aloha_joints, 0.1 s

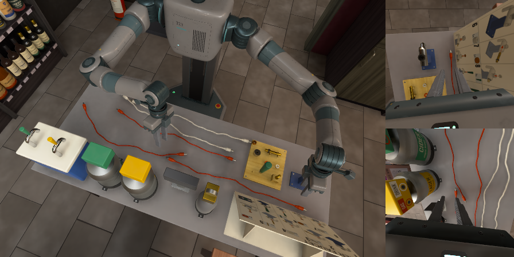R joints 86 11 -72 94 -107 100 4, 643 51 188, 25 9 -96, -94 27 -22, 32. L joints 76 66 -56 74 -114 101 -85, 636 674 171, 15 18 -97, 99 4 16, 32. Torso joints 639. Base. Camera 971 268 1081, -43 -11 -90, -33 94 4
[1.326, 1.144, -0.969, 1.291, -1.984, 1.757, -1.489, 0.25, 1.508, 0.186, -1.250, 1.637, -1.861, 1.745, 0.069, 0.25, 0.639, 0.000, 0.000, 0.000]

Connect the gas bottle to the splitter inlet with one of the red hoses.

[1.316, 1.123, -1.019, 1.182, -2.084, 1.683, -1.616, 0.25, 1.565, 0.075, -1.365, 1.507, -1.820, 1.756, -0.086, 0.25, 0.636, 0.000, 0.000, 0.000]
